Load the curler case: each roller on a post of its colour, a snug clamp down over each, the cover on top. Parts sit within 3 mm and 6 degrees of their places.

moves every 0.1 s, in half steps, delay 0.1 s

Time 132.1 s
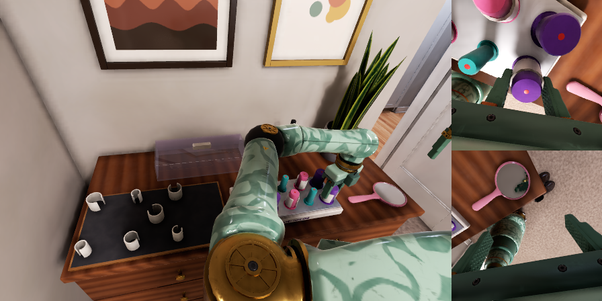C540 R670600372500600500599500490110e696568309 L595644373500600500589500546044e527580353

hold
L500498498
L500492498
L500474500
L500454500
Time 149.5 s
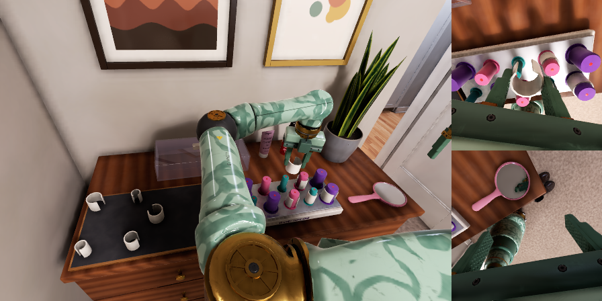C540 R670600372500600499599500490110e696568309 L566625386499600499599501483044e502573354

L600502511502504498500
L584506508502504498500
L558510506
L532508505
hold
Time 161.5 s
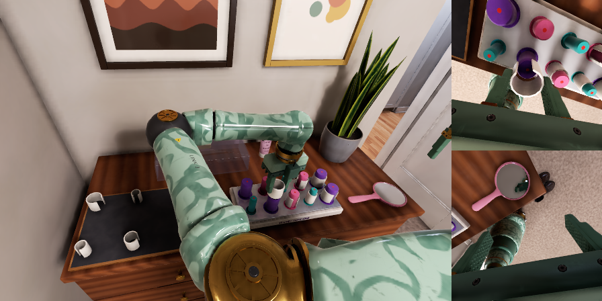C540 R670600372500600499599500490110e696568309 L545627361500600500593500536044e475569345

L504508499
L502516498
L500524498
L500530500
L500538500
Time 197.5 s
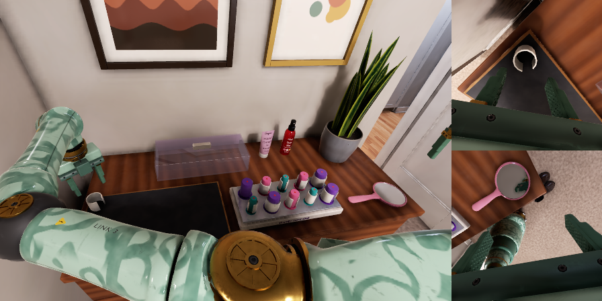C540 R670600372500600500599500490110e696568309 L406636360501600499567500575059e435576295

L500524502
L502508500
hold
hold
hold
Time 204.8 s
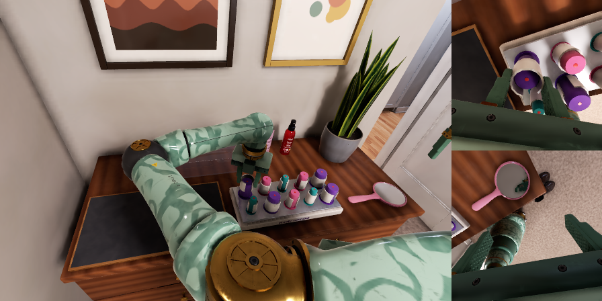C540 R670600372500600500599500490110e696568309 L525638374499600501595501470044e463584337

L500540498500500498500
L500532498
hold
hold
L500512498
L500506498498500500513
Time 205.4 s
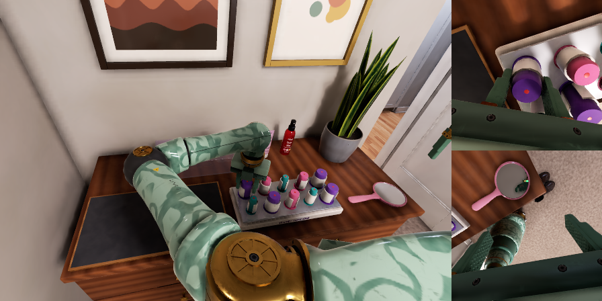C540 R670600372500600500599500490110e696568309 L525644374500600501595501470044e463587337

L500504498
hold
hold
L500494498
L500476498
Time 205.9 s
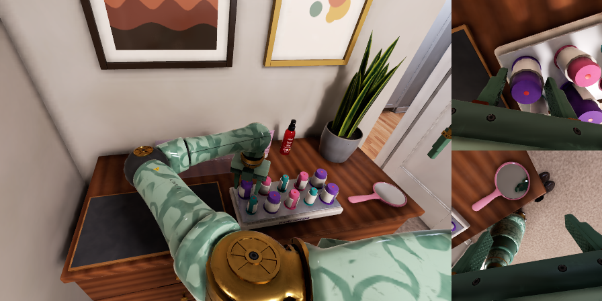C540 R670600372500600499599500490110e696568309 L525644374500600500595500470057e463587337

L500456500
L500438500
L498432500
L490448508500504500500
L480468521500510500500
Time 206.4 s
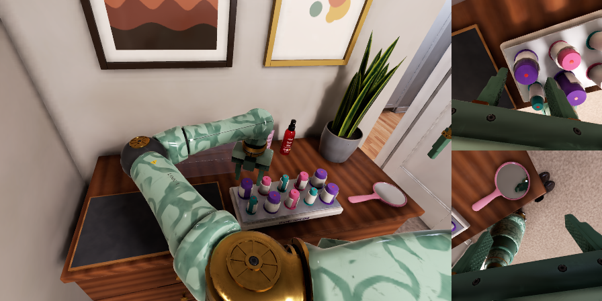C540 R670600372500600499599500490110e696568309 L525632374500600500595500470057e463580337

L470484533498520500500
L462494542498530500483
L457498549500536502500
L452498555502536502500
L452500555502536500500
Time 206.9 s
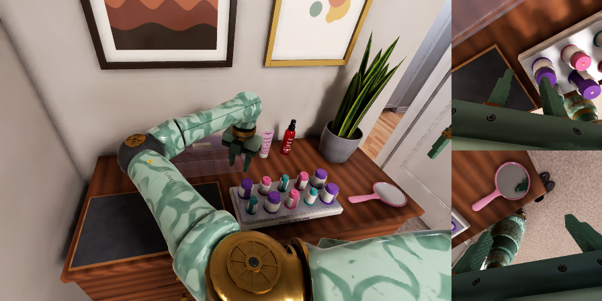C540 R670600372500600500599500490110e696568309 L516627384500600499586500449040e462579337

L450500554502536500500
L450500556502536500500e513518508
L452500557500538500500
L452500557502538500500
L451498559502536502500
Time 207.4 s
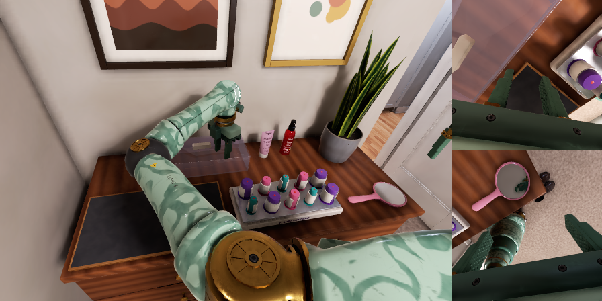C540 R670600372500600500599500490110e696568309 L502627399501600499563499422040e465583339

L452498557502536502500
L452500555502536500500
L455500551502534500500
L462502544504532503500
L472506534504522503500
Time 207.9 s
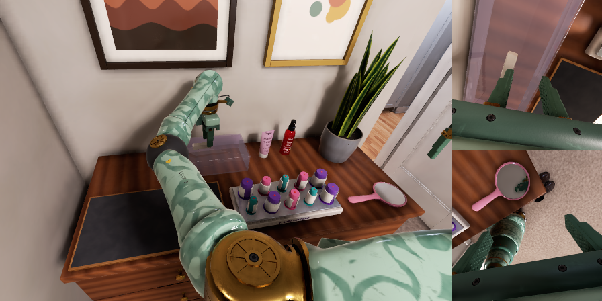C540 R670600372500600500599500490110e696568309 L489627414501600499533499406040e474584345

L482510523502510502500
L490506510502504502500
L497502504
hold
hold
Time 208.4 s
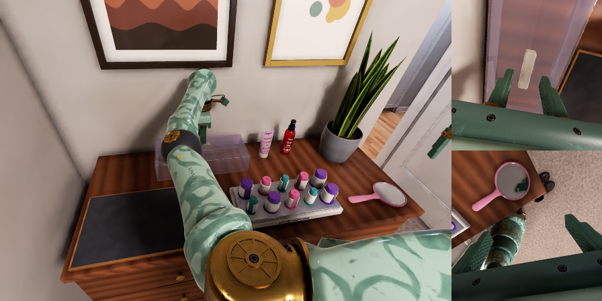C540 R670600372500600499599500490110e696568309 L484629419500600500522500402040e480583348

L498508498
L495520495
L497530495
L498534498
L500530498
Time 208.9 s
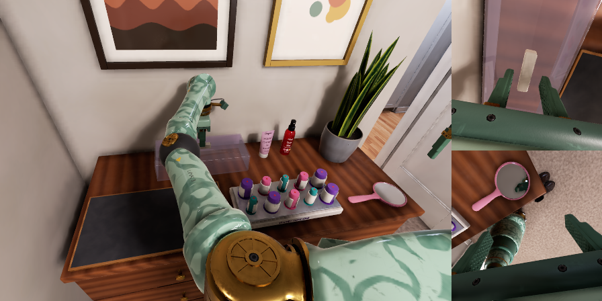C540 R670600372500600499599500490110e696568309 L483633419499600500522500402040e479585347

L500518498
L500508498
L500502500
hold
L500498500500500498460
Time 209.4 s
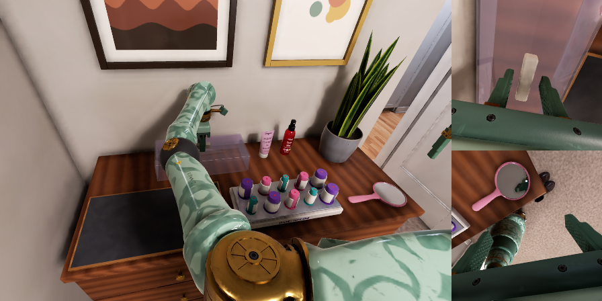C540 R670600372500600499599500490110e696568309 L483638419499600500522500402040e479587347

hold
hold
hold
L500496498
L501478496
L501456492
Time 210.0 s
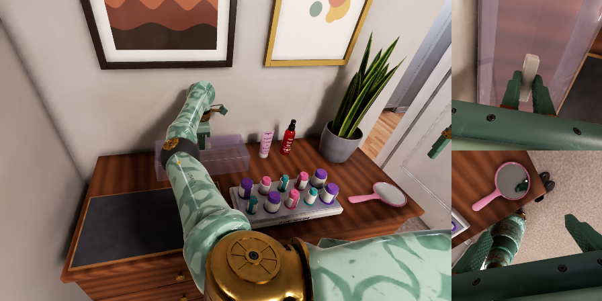C540 R670600372500600499599500490110e696568309 L483638419500600500522500402018e479587347

L507436473
L510422451
L511420435500500500500
L515426425
L518436420
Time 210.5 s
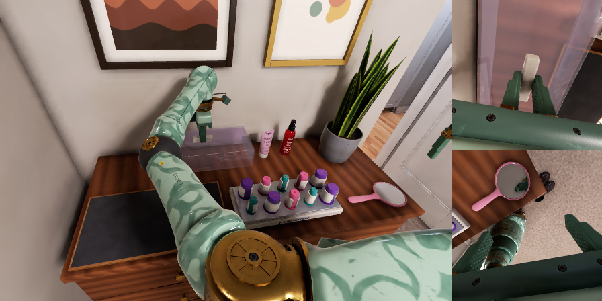C540 R670600372500600499599500490110e696568309 L485621409500600501522501403018e468583341

L519444414
L518460406
L521478400
L524490399
L529496400498502500500
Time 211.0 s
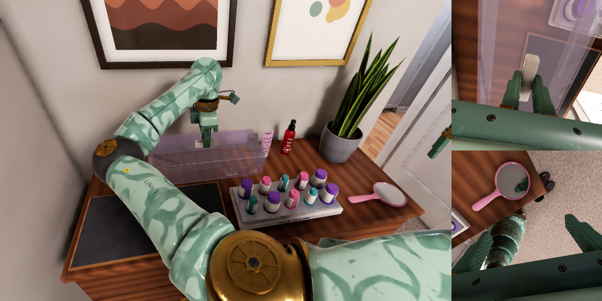C540 R670600372500600499599500490110e696568309 L491609385500600501522501403018e452576328

L549498413
L569498429
L587498454
L599498478
L604498498
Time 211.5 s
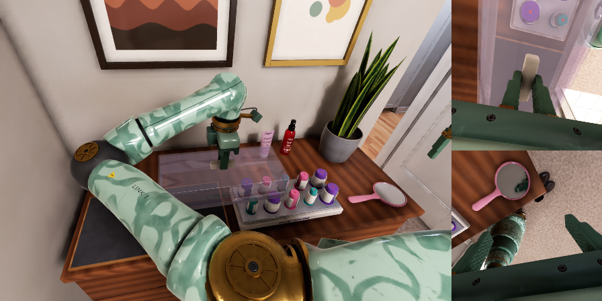C540 R670600372500600499599500490110e696568309 L506609365499600501522501402018e450573325

L604496510
L603496516
L602496520e585496561
L602498520e584500553
L600498519e591500548
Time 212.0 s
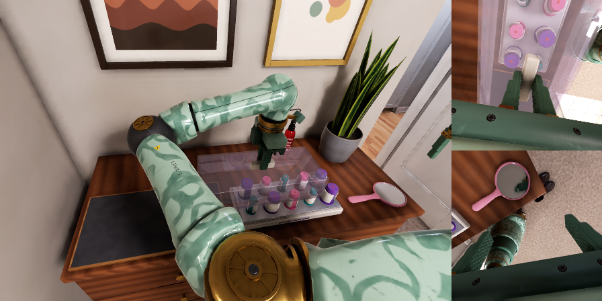C540 R670600372500600499599500490110e696568309 L534609368499600500522500402018e469570342

L596498519e589500540
L588502517e582498530
L561516512
L534534506
L514550502
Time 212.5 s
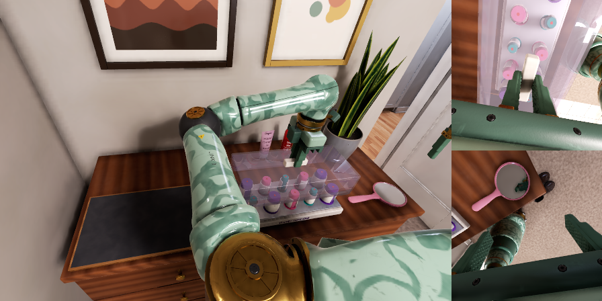C540 R671600372500600499599500490110e696568309 L558611373499600500522500402018e491571352

L504560499
L500554498
L500538498
L500518498
hold
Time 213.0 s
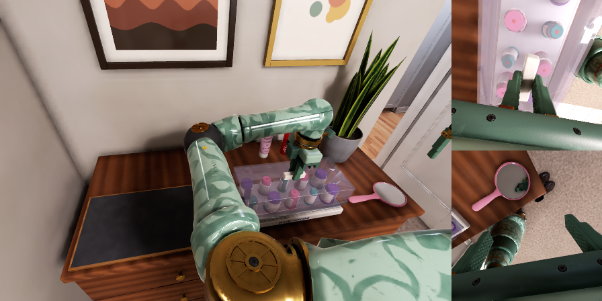C540 R670600372500600499599500490110e696568309 L560626373500600500522500402018e492581352

L498498498
hold
hold
L500500498
L500504498
L498510498
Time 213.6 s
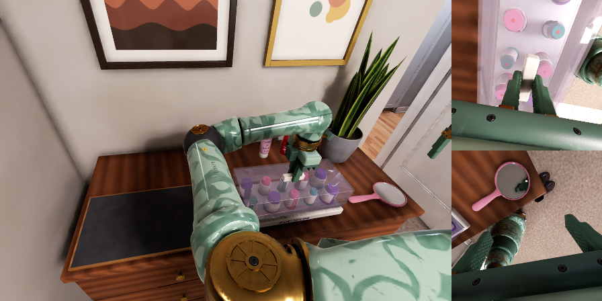C540 R670600372500600499599500490110e696568309 L560627373500600500522500402018e492582352

L498516498
L500516498
L500514498
L500508500498500500500
hold
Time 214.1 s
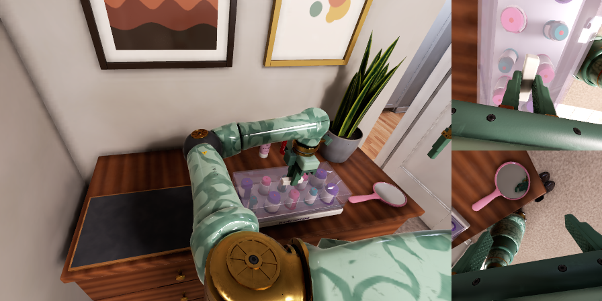C540 R670600372500600499599500490110e696568309 L560631373500600500522500402018e492585352

L501502496
hold
L501504496500500500522
hold
hold
hold
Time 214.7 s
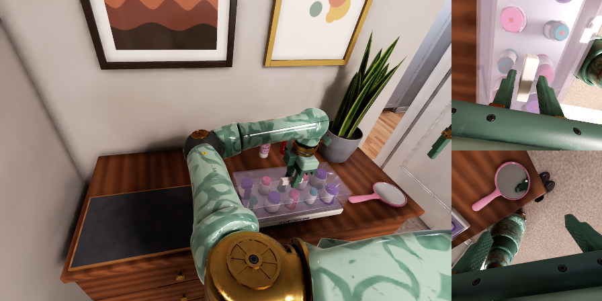C540 R670600372500600499599500490110e696568309 L560632373500600500522500402040e492585351

L500496500
L498482500e500494500
L498462498e500480502
L498442498
L497426493502500500540
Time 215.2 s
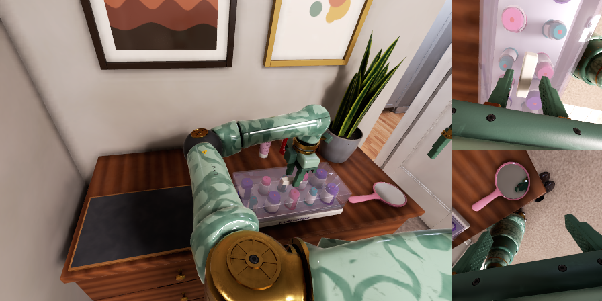C540 R670600372500600500599500490110e696568309 L560628373500600500522500402040e492583352

L488424476500500500540
L477432455500500500540
L469444444500500500531
L469456442
L476470453e476476488
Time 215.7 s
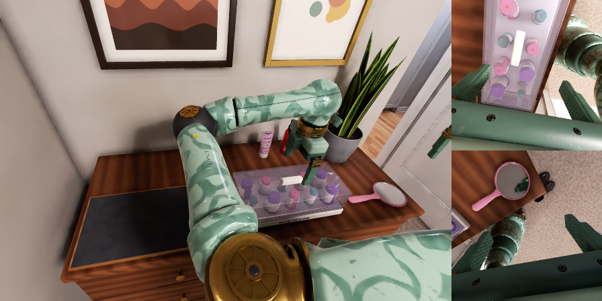C540 R670600372500600499599500490110e696568309 L555609365500600501522501402110e486568350

L485482469498500502500
L493490485
hold
hold
hold
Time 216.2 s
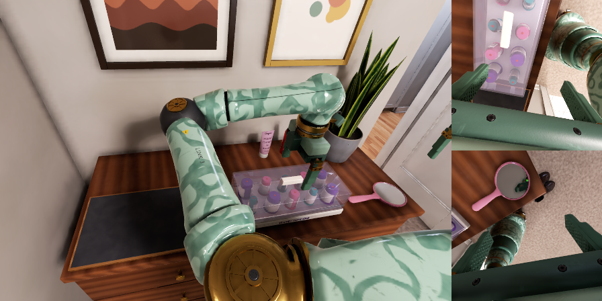C540 R670600372500600499599500490110e696568309 L552604357500600500522500402110e482563348

hold
hold
hold
hold
hold
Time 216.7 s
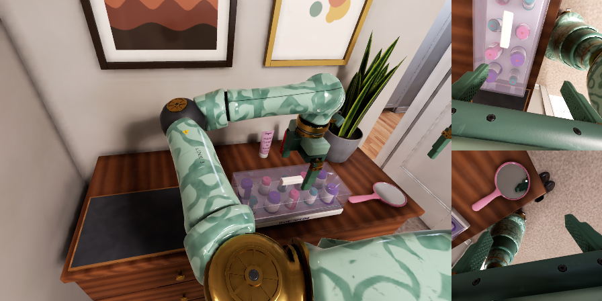C540 R670600372500600499599500490110e696568309 L552604357500600500522500402110e482563348

hold
hold
hold
hold
hold
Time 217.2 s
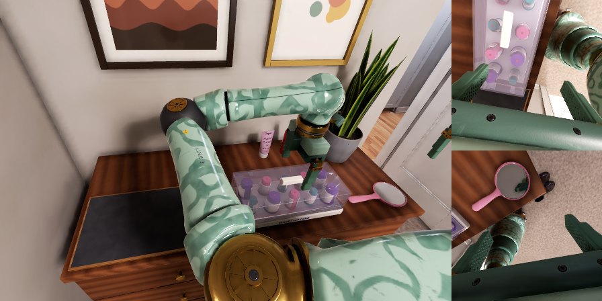C540 R670600372500600499599500490110e696568309 L552604357500600500522500402110e482563348

done
